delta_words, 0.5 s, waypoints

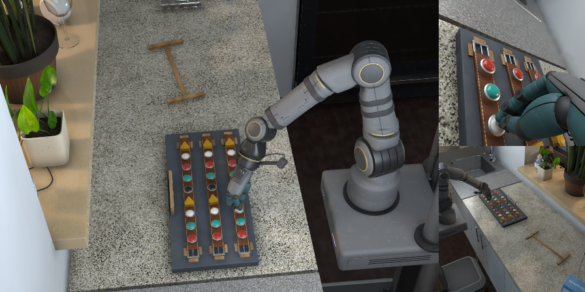R 10 1432 1162, 0 100 0, -64 0 -77, 0, tips 13 40 103, 20 42 104, 5 40 104. Base. Camera 1481, -2 72 69, 100 3 0

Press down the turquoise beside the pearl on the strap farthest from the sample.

R right 1 up 12 away 1 tipaway 0t502509496i499496498m500496498 B500500500
